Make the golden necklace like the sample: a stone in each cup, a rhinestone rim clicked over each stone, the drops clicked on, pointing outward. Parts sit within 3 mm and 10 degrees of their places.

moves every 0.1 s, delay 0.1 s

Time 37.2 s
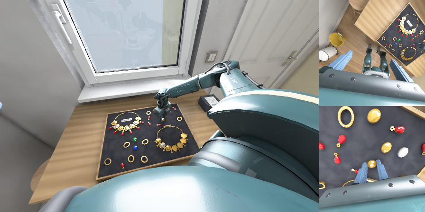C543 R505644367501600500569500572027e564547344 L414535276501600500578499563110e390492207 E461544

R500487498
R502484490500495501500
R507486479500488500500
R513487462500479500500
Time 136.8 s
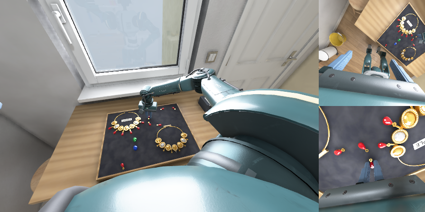C543 R482642370500600500400500510013e546555346 L414535276501600500578499563110e390492207 E461544

R532489479500525500500
R544490471499535500500
R551492466499540500500
R552495464499541500500
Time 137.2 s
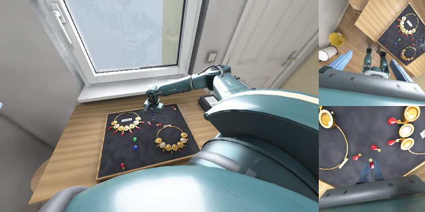C543 R494637362500600501409500541013e561551345 L414535276501600500578499563110e390492207 E461544

R553498464500542500500
R552500464500542500500
R552502464499542500500
R552504465499541500500
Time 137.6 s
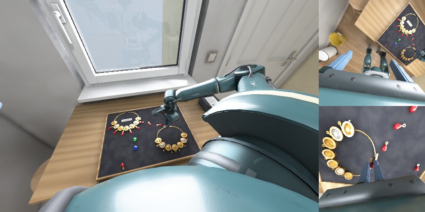C543 R516635348500600501448499586013e583547335 L414535276501600500578499563110e390492207 E461544

R551506466500540500500
R548507468500538500500
R538506474500531500500
R527504482500522500500
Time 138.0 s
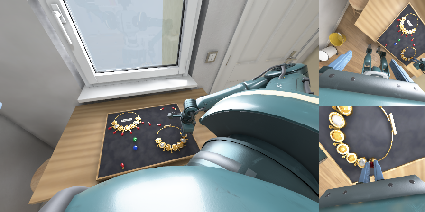C543 R537638333500600500504500600013e599541322 L414535276501600500578499563110e390492207 E461544

R515503490500512500500
R506502496499505500500
R501501499
hold
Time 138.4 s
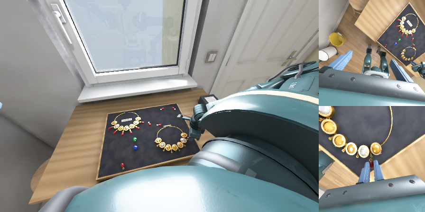C543 R545639328500600500525500597013e603537317 L414535276501600500578499563110e390492207 E461544

hold
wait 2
R500504501
R500509502
R500510501
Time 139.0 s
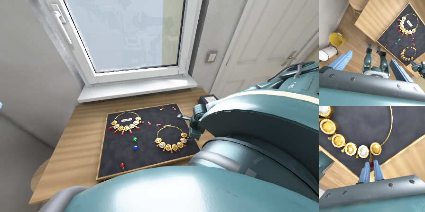C543 R545640328500600500525500597013e603538317 L414535276501600500578499563110e390492207 E461544

R500508501
R501506500
R501505500
R500504500
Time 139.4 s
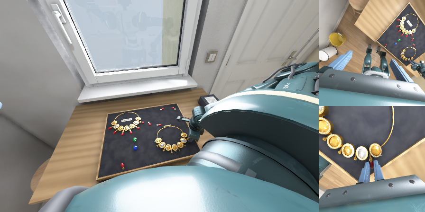C543 R545643329500600500525500597013e601539319 L414535276501600500578499563110e390492207 E461544

R499503500
R500502500
hold
hold
R500501500500500500510
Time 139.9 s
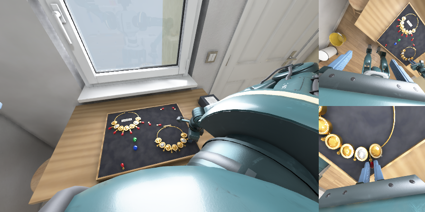C543 R545644329500600500525500597013e601540320 L414535276501600500578499563110e390492207 E461544

R500501500500500500507
hold
hold
R500497500500500498500
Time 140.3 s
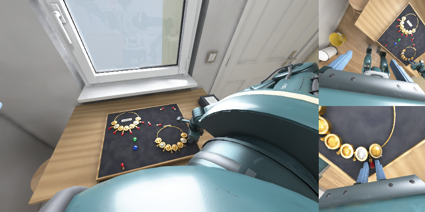C543 R545645329500600500525500597020e601540320 L414535276501600500578499563110e390492207 E461544

R500493500499500495500
R499491500498500491500
R499493500497500487500
R499496500496500486500
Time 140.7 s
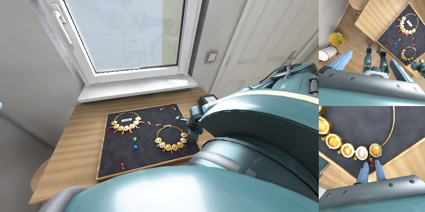C543 R545642329507600498525500597020e600541321 L414535276501600500578499563110e390492207 E461544

R499498500497500488500
R499499500498500493500
R500500500499500497500
hold
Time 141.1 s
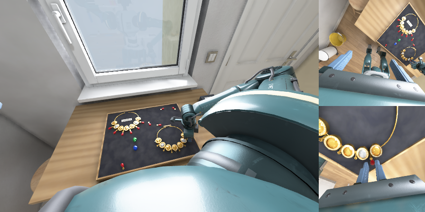C543 R544641328523597494525500597020e594545327 L414535276501600500578499563110e390492207 E461544

hold
R500500500500500500481
hold
hold
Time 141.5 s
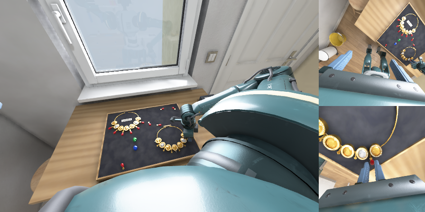C543 R544641329524597494525500597012e594545327 L414535276501600500578499563110e390492207 E461544

hold
hold
hold
R500501500
R500503500
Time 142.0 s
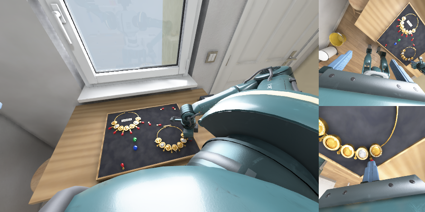C543 R544641329523597494525500597000e594545327 L414535276501600500578499563110e390492207 E461544

R500506500
R500509500
R500509500
R501510500e495500505
